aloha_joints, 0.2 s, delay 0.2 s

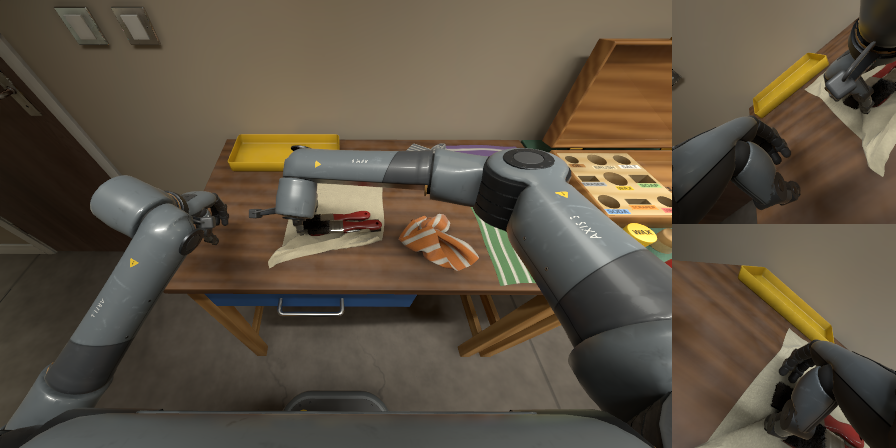R joints 78 24 -81 81 -137 70 -98, 564 94 874, 2 0 -100, 100 2 2, 56, tips 16 10 124, 27 83 125, 6 83 124, -16 83 121. L joints -4 37 -8 138 22 -88 31, 472 269 952, 0 0 -100, -100 -1 0, 35, tips 17 -21 124, 26 -72 125, 6 -73 125, -15 -73 121. Torso joints 668. Base. Head 0 52. Camera 125 0 1416, 62 0 -79, 0 -100 0
[-0.066, 0.653, -0.135, 2.407, 0.386, -1.536, 0.542, 0.37, 0.017, -0.021, 0.124, 0.026, -0.072, 0.125, 0.006, -0.073, 0.125, -0.015, -0.073, 0.121, 1.354, 0.423, -1.416, 1.420, -2.393, 1.216, -1.710, 0.59, 0.016, 0.010, 0.124, 0.027, 0.083, 0.125, 0.006, 0.083, 0.124, -0.016, 0.083, 0.121, 0.668, 0.000, 0.000, 0.000, 0.002, 0.907]

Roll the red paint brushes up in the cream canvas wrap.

[-0.066, 0.653, -0.135, 2.407, 0.386, -1.536, 0.542, 0.37, 0.017, -0.020, 0.124, 0.026, -0.072, 0.125, 0.006, -0.072, 0.125, -0.014, -0.073, 0.121, 1.347, 0.418, -1.422, 1.412, -2.400, 1.208, -1.706, 0.59, 0.016, 0.010, 0.124, 0.027, 0.083, 0.125, 0.006, 0.083, 0.124, -0.016, 0.083, 0.121, 0.668, 0.000, 0.000, 0.000, 0.004, 0.906]
